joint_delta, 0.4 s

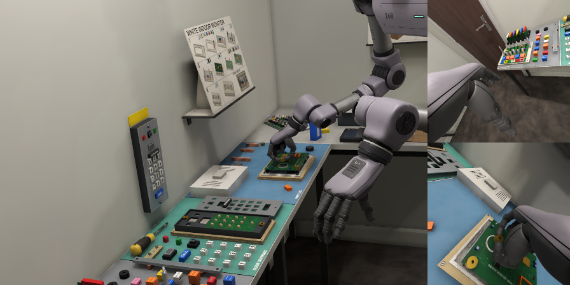R joints -26 9 103 -21 -50 52, 313 -373 51, 0 0 -100, 80 -60 0, 4, tips 15 32 108, 22 58 110, 5 45 63, -12 42 56, -28 39 51. L joints 22 23 85 23 -71 -2, 593 425 223, 0 0 -100, -100 0 0, 96, tips 15 12 123, 26 -105 124, 5 -106 125, -16 -106 122, -40 -102 103. Torso joints 674. Base. Camera 1113 1197 706, -31 -90 -30, -93 36 -11

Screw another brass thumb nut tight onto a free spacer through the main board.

R426581546636592351496t501508497i499491495m500500500r500500500l500500500 L500500500499500500500 B500500500
